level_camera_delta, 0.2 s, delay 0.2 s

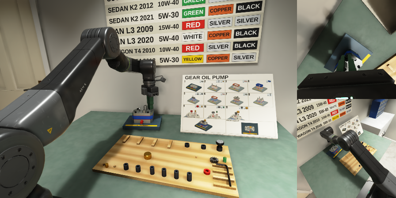R -6 315 920, -1 100 0, 51 0 -86, 9. Base. Camera 410, -1 28 96, 100 5 0

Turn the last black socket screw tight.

R501500493499611500491
